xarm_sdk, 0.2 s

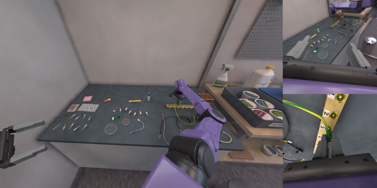R 263 -793 70, -10 -23 -97, 92 -40 0, 13. L 506 32 328, -22 -96 -18, -91 27 -31, 94. Base. Camera 106 -67 658, 51 -61 -60, -76 -65 0
right.set_servo_cartesian([262.9, -793.4, 70.0, -179.9, 14.6, 66.2])
right.set_gripper_position(116)
left.set_servo_cartesian([506.4, 31.8, 327.8, -120.1, -69.0, -164.4])
left.set_gripper_position(850)
base.move(0.0, 0.0, 0.0)

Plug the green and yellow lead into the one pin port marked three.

right.set_servo_cartesian([261.8, -790.5, 60.8, -179.7, 15.0, 66.3])
right.set_gripper_position(62)
left.set_servo_cartesian([506.4, 31.9, 327.8, -120.0, -69.0, -164.4])
